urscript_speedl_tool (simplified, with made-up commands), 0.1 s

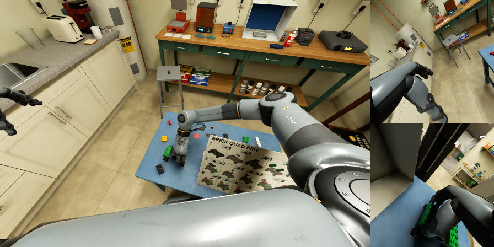R -8 652 254, 0 100 0, -29 1 -96, 57, tips 17 9 124, 27 83 125, 6 83 124, -14 42 56. L -516 306 248, 0 100 1, 12 1 -99, 96, tips 17 13 122, 29 -106 123, 6 -107 125, -18 -107 121. Base. Head -7 55. Camera 719, 0 82 58, 100 0 0

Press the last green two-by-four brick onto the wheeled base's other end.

right: speedl(in_tool([0.000, -0.003, 0.005, 0.00, 0.00, 0.00]), a=5)
right: rq_move(141)
right: set_thumb([0.000, 0.000, 0.000])
right: set_index([0.000, 0.000, 0.000])
right: set_middle([0.000, 0.000, 0.000])
right: set_ring([0.000, 0.000, 0.000])
left: speedl(in_tool([0.000, 0.000, 0.000, 0.00, 0.00, 0.00]), a=5)
left: rq_move(0)
left: set_thumb([0.000, 0.000, 0.000])
left: set_index([0.000, 0.000, 0.000])
left: set_middle([0.000, 0.000, 0.000])
left: set_ring([0.000, 0.000, 0.000])
set_base([0.000, 0.000, 0.00])
set_head([0.00, 0.00])
